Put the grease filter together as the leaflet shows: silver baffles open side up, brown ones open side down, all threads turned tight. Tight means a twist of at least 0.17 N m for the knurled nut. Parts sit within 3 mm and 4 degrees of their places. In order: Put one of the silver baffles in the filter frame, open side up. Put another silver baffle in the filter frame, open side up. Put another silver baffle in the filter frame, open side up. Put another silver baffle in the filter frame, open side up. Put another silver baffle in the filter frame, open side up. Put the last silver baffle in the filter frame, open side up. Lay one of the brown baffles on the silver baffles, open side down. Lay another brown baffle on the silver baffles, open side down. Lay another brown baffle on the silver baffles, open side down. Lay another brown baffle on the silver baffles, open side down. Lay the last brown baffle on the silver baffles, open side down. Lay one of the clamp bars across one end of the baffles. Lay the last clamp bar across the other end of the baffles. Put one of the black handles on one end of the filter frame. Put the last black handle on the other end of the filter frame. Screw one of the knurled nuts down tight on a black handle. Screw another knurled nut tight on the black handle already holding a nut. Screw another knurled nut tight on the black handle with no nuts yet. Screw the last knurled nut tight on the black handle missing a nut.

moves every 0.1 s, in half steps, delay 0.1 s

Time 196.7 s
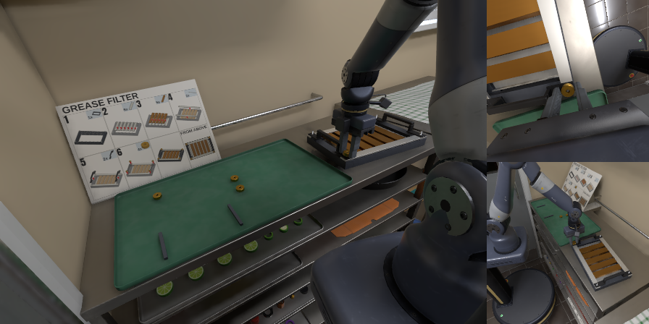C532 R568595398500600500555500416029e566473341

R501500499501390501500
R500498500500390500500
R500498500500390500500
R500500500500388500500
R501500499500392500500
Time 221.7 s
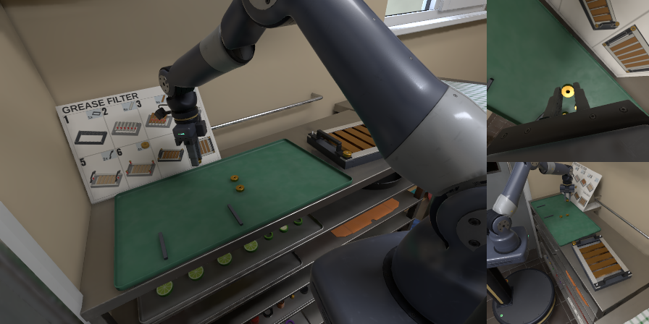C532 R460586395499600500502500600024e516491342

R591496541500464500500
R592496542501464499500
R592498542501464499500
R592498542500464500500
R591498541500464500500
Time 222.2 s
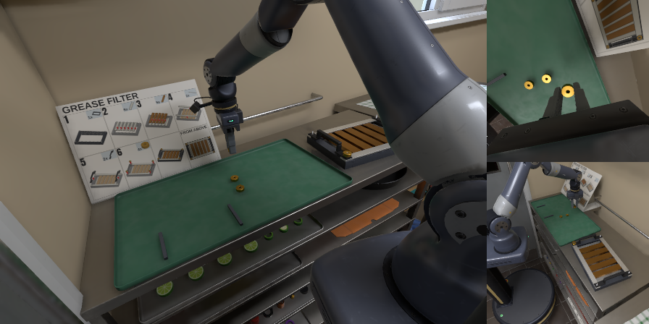C532 R483586406500600500472500596024e526487346

R592498542500462500500
R593498543503462500500
R592500542503464500500
R593498543500464500500
R592498542500464500500
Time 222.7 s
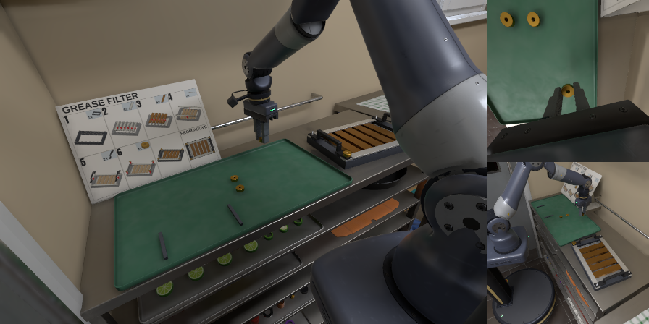C532 R508586419500600501440499580024e538485351

R592498542501464499500
R589498542501464499500
R589498542500464500500
R588500541500464500500
R585502538500466500500
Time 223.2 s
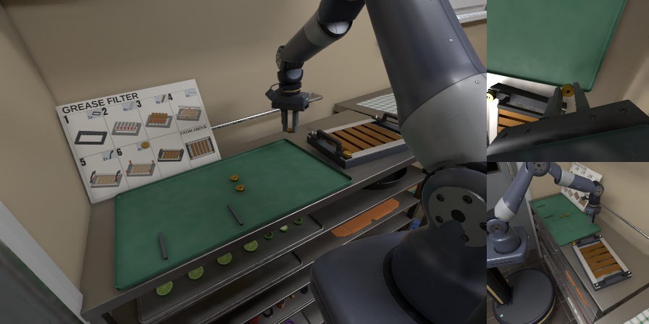C532 R533586431500600500416500555024e549487357

R581504537501468501500
R576506536503470500500
R560512529501476499500
R542516520500482500500
R523512508
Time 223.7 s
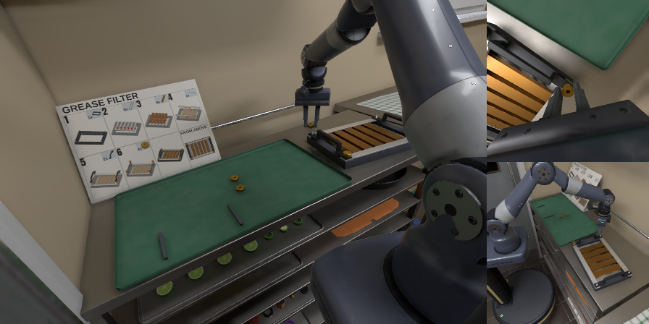C532 R553590441499600500404499529024e559493365

hold
R500498497501500499500
hold
hold
R501508499
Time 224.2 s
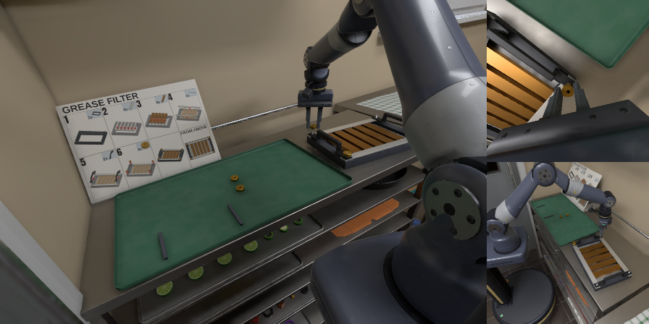C532 R554590441500600501404500528024e560493365

R500518500
R500520500
R499516499
R501510499
hold
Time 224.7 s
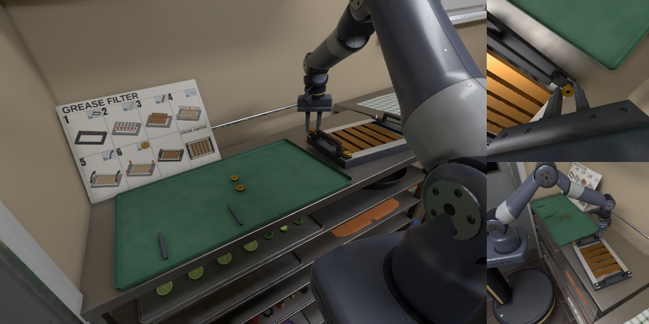C532 R554595442500600501404500528024e559495367

hold
R501500499501546501500
R501502499501592501500
R501500499500608500500
R500500500500610500500
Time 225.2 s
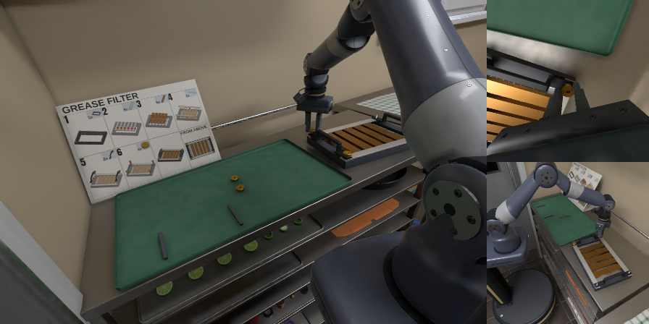C532 R554595442500600501426499567024e559495366

R500500500500608500500
R500500500501608501500
R500500500501612501500
R500500500499612501500
R500500500499608501500
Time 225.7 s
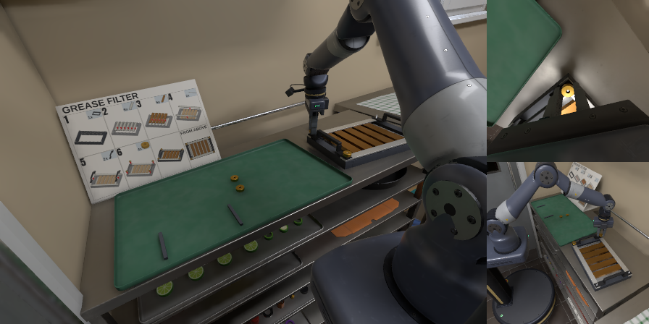C532 R554595442500600501521499598024e559495367

R501500501501608501500
R501500501501612501500
R501500501501610501500
R501500501500610500500
R503500500501610501500
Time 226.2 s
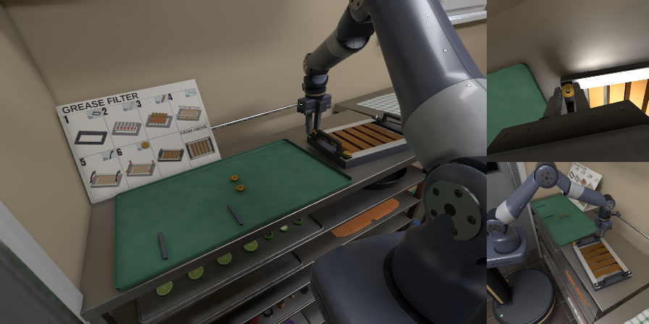C532 R554595442500600501595500531024e559495367

R503500500501610501500
R503500500500612500500
R503500500500610500500
R503500500501608501500
R503500500501608501500
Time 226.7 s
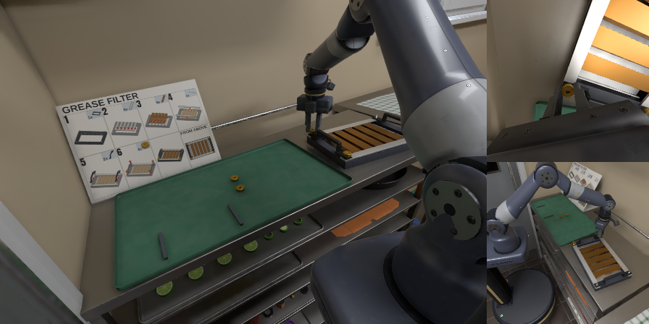C532 R554595442500600501575501433024e559496367

R503500500500610500500
R503500500500610500500
R501500499501608501500
R501500499501610501500
R501500499500612500500
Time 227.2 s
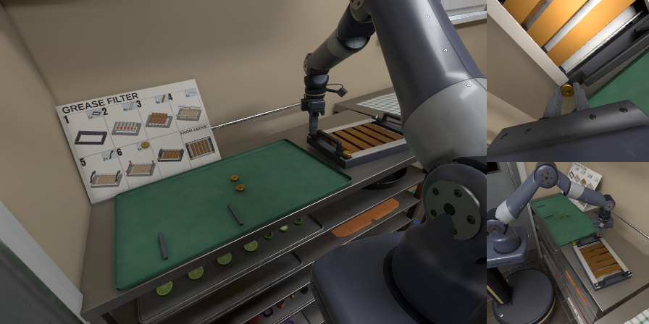C532 R554595442499600501480501402024e560495367

R501500499500610500500
R501500499500602500510
R501500499500564500505
R501500499500522500500
hold
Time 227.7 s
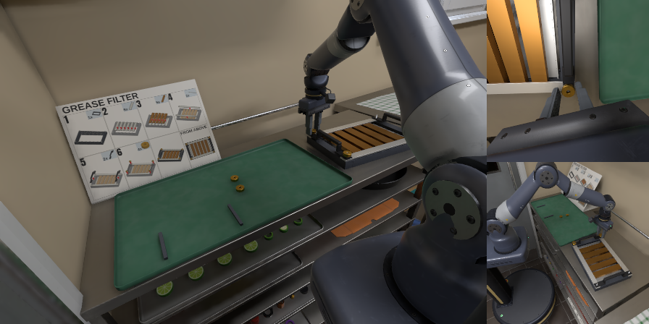C532 R554595442500600501415500447029e560495367

R501498499500492500500
R501498499500454500500
R500498497500412500500
R500498497500392500500
R501498499500390500500
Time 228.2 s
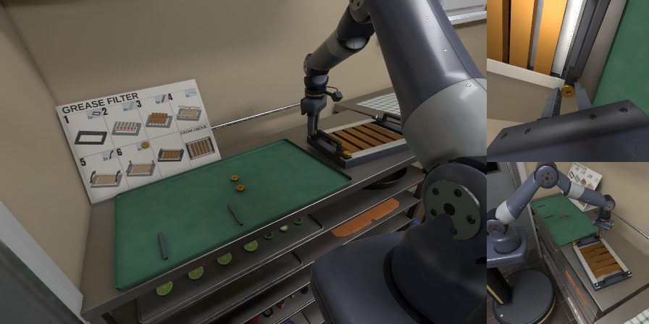C532 R554595442500600501456501410029e559495367

R501498499500390500500
R501498499501392501500
R500498497501392501500
R501498499500392500500
R501498499501392499500
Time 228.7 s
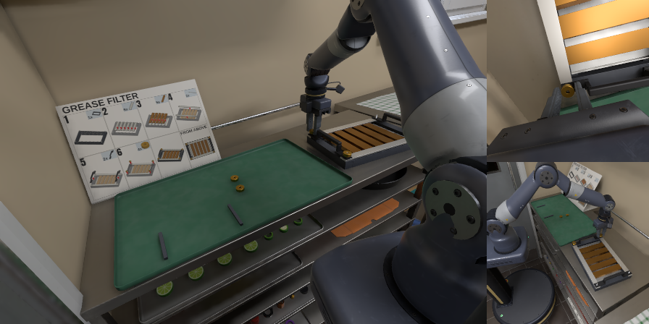C532 R554595442499600501547501412029e560495367

R501498499501390499500
R500498497500392500500
R500498497500390500500
R501498499500390500500
R501498499500392500500
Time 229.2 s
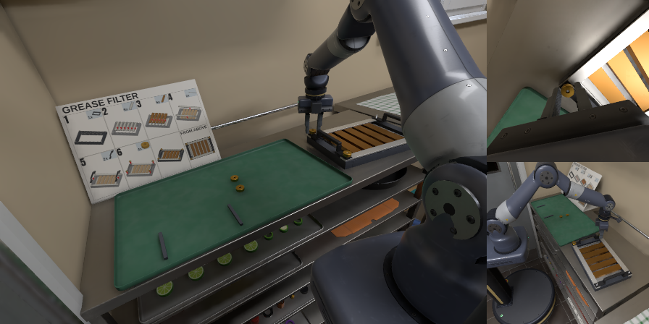C532 R554595442499600501600501496029e560495367

R501498499501390499500
R501498499501392499500
R500498497500390500500
R500498497500392500500
R501498499501390499500
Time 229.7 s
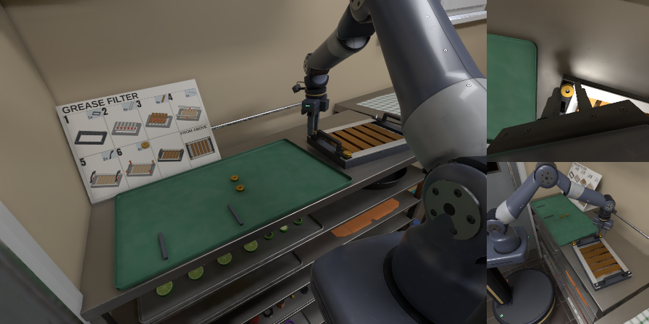C532 R554595442499600501553500585029e560495367

R501498499501390499500
R501498499500388500500
R501498499500392500500
R501498499500390500500
R500498497500390500500
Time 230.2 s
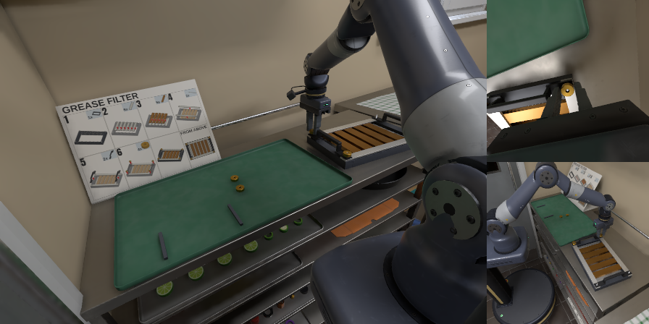C532 R554595442500600501454499589029e560495367

R500498497501390499500
R501498499501398499500
R501498499500434500500
hold
hold
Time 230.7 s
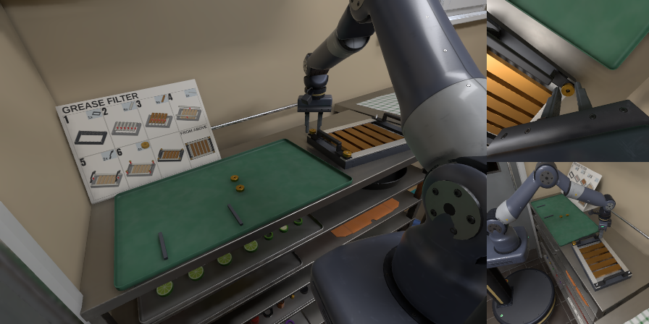C532 R554595442500600501404500528029e559495367

R500498497501500501483
hold
R501498499
hold
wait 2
R501498499500548500500
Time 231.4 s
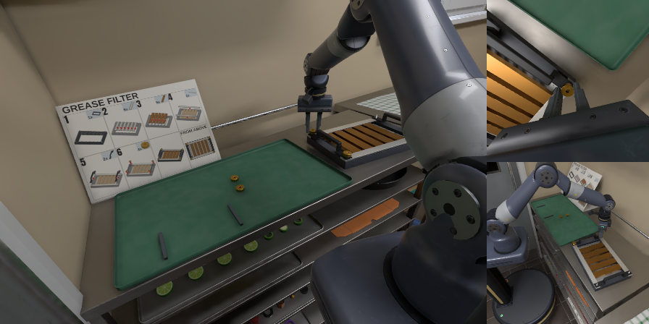C532 R554595442499600501404499527024e560495367

R501498499500594500500
R501498499500610500500
R501498499499608501500
R501498499499610501500
R501498499500608500500
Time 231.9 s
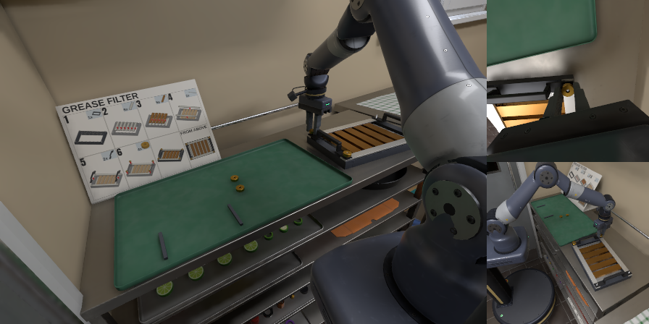C532 R554595442499600501459499591024e560495367

R501498499500610500500
R501498499500610500500
R501498499500610500500
R500498500500608500500
R500498500500612500500
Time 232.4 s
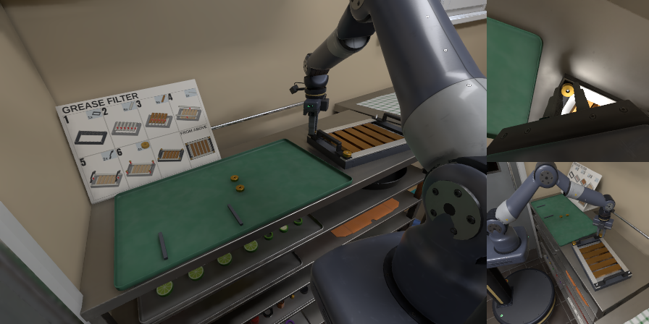C532 R554595442500600501558499581024e559495367

R500498500501610501500
R500498500501612501500
R501498501500610503500
R503498500501608501500
R503498500500610500500
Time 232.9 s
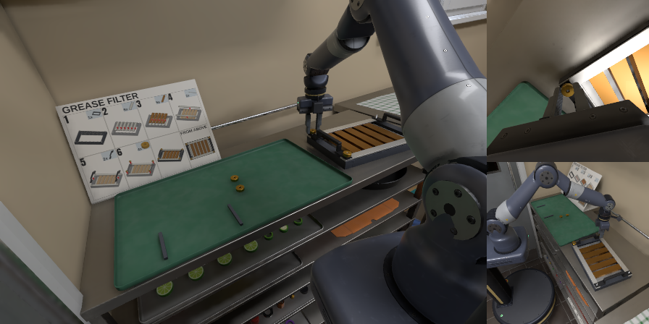C532 R554595442500600501599500490024e559495367

R501498499500612500500
R501498499501612501500
R501498499500608500500
R501498499500608500500
R501498499501610501500
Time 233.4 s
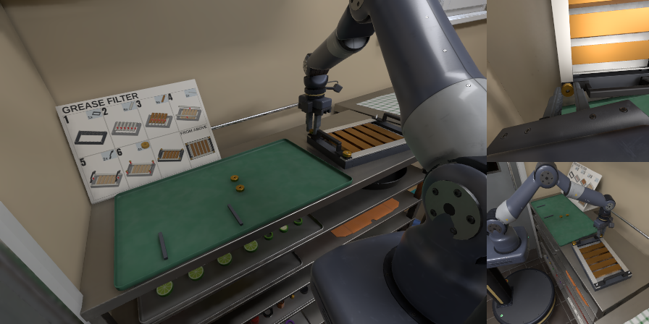C532 R554595442500600501541501409024e559495367

R501498499500610500500
R501498499500608500500
R501498499500612500500
R501498499500608500500
R501498499500600500510
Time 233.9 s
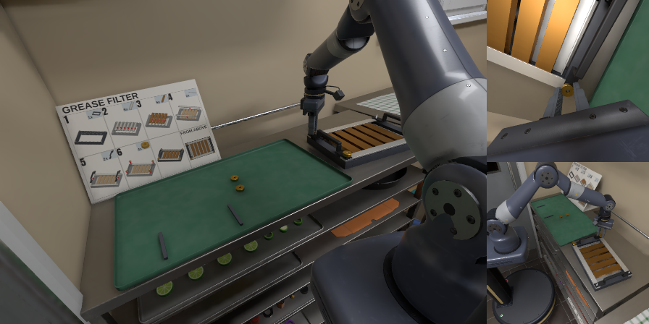C532 R554595442500600501442501419023e559495367

R501498499500564500505
R501498499500520500500
hold
R501498499500492500500
R500498497500454500500
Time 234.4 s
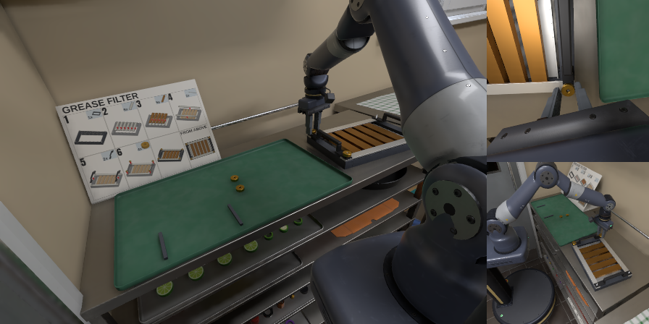C532 R554595442500600501416500446028e559496367

R500498497500412500500
R501498499501394501500
R501498499501392501500
R503498497501390499500
R500500497501392499500
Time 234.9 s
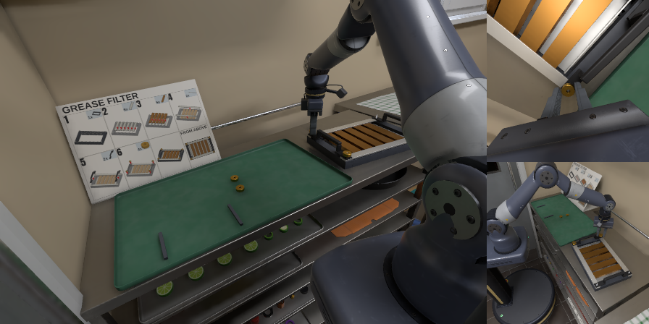C532 R554595442499600501486501401028e560495367

R500500497500392500500
R501498499500390500500
R501498499500392500500
R501498499500392500500
R501498499500392500500
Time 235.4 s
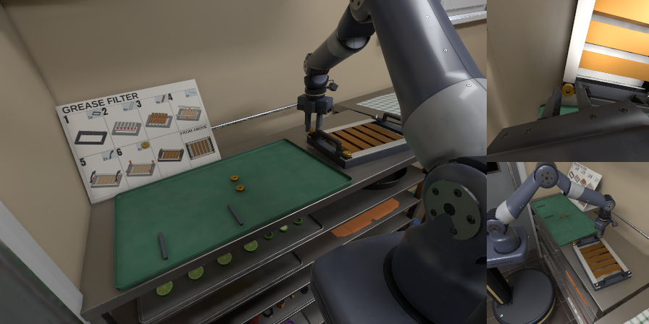C532 R554595442499600501578501438028e560495367

R501498499501390499500
R500498497501392499500
R500498497500390500500
R501498499500392500500
R501500499500390500500
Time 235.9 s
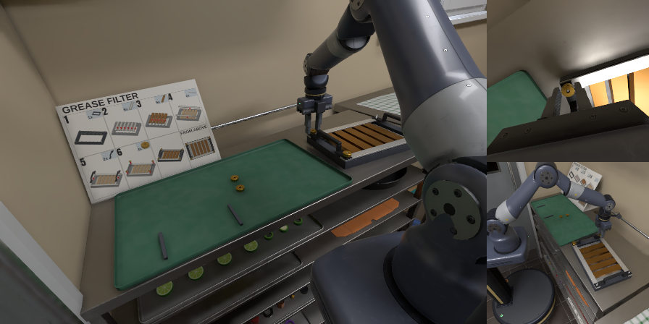C532 R554595442499600501593500537028e559495367

R501498499501392499500
R501498499501390499500
R500498497500390500500
R500498497500388500500
R501498499500392500500
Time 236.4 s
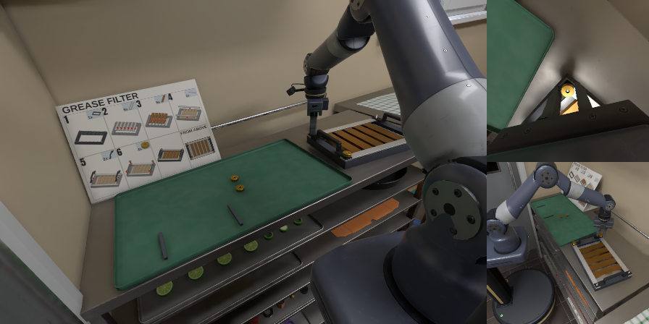C532 R554595442499600501514499599028e560495367

R501498499501392499500
R501500499501390499500
R500498497500390500500
R501498499500390500500
R501498499500398500500
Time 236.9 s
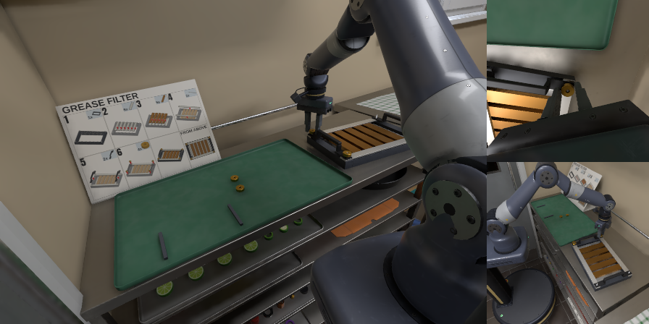C532 R554595442500600501422499563028e559495367

R501498499500436500500
hold
hold
R501498496501500501484
hold
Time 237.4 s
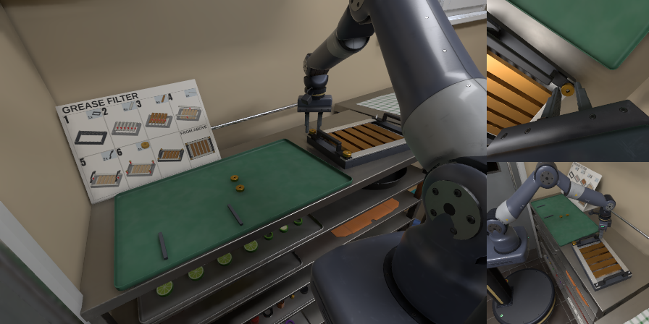C532 R554595442500600501404499529028e559496367

R501498499
hold
hold
hold
R501498499500546500500
R501498499500594500500
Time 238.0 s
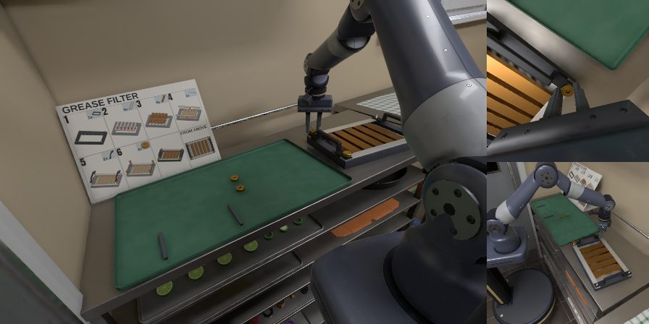C532 R554595442499600501405499532023e560495367

R501498499500610500500
R501498499500610500500
R501498499500610500500
R501498499499612501500
R501498499499610501500
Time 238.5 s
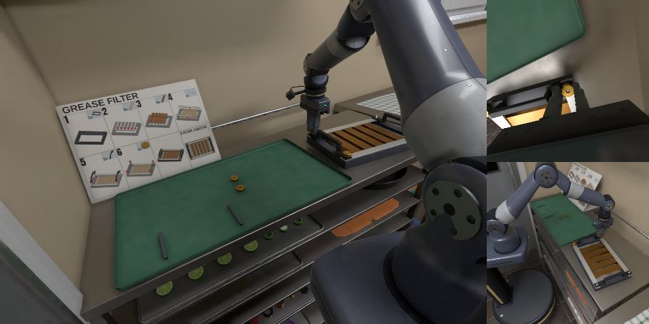C532 R554595442500600501480498598023e559495366

R501498499500608500500
R501498499500610500500
R501498499500610500500
R501498499499610501500
R501498499499612501500
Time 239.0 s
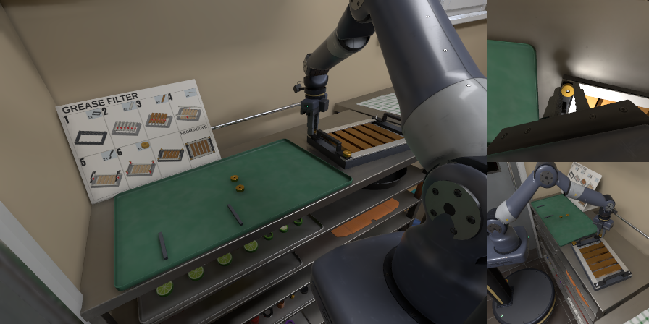C532 R554595442500600501575499566023e559495367

R501498499500608500500
R501498499500608500500
R501498499501608501500
R501498499501612501500
R501498499500612500500
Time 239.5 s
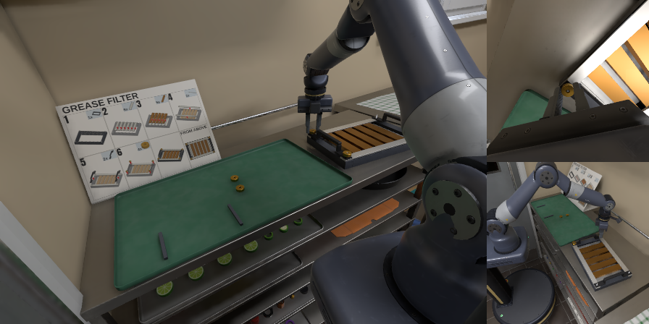C532 R554595442500600501595500469023e559495367

R501498499499608501500
R501498499501610501500
R501498499501610501500
R501498499500610500500
R501498499500610500500
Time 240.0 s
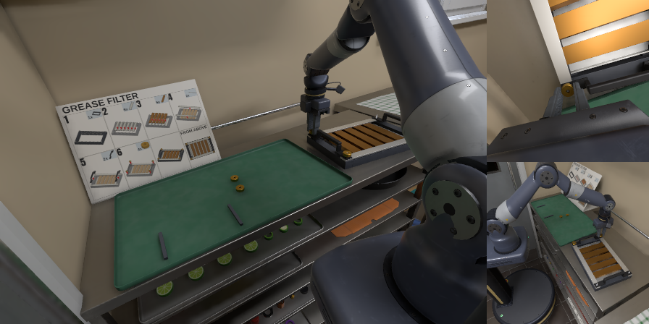C532 R554595442500600501521501402023e559495367

R501498499500610500500
R501498499500612500500
R501498499500612500500
R501498499501602501510
R501498499501560501506
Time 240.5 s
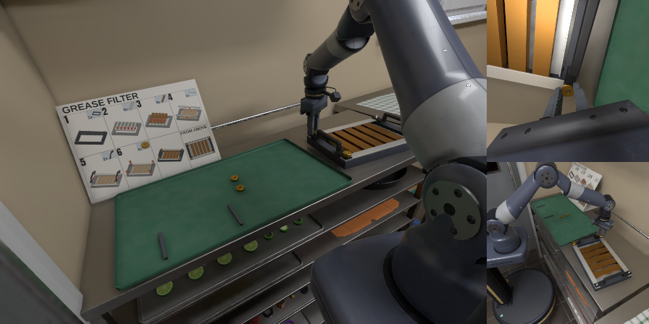C532 R554595442500600501426500433023e559496367

R501498499500522500500
hold
R500500497500500500500
hold
hold
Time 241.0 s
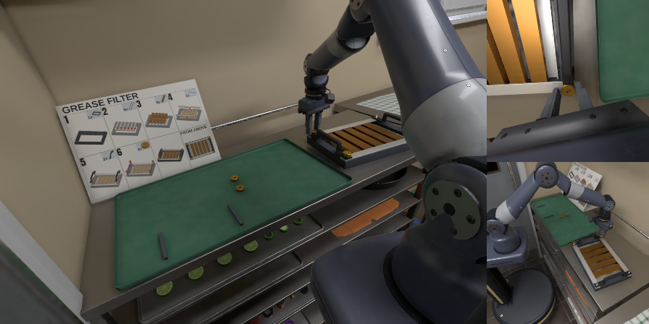C532 R554595442500600501415500448029e560495367

hold
R501498499500492500500
R501498499500454500500
R501498499500412500500
R501498499500394500500
